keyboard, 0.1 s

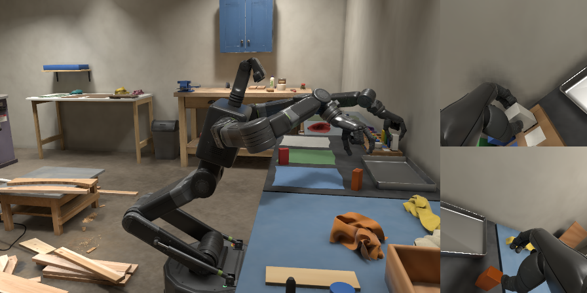R 470 321 1226, 20 97 -16, 74 -26 -62, 52, tips 15 13 124, 23 81 126, 6 80 125, -10 40 66, -21 39 60. L 785 371 1639, 15 99 -1, -96 15 24, 19, tips 15 -28 124, 23 -62 125, 5 -61 125, -10 -43 56, -22 -41 51. Base. Camera 459, 0 24 97, 100 2 0

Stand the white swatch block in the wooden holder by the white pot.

L> f1 x15
